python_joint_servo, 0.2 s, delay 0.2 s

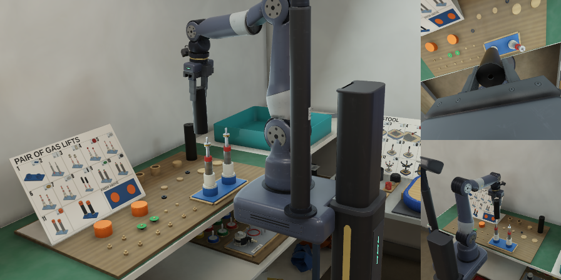R joints 5 7 91 0 77 -6, 423 -32 1210, 10 0 -99, 1 -100 0, 49. Torso joints 586. Base. Camera -616 1249 1589, 58 -75 -31, -80 -60 -6
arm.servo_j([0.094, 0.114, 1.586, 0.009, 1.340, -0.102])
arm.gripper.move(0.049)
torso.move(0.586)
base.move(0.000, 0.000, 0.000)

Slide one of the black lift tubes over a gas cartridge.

arm.servo_j([0.101, 0.067, 1.701, 0.009, 1.271, -0.110])
arm.gripper.move(0.039)
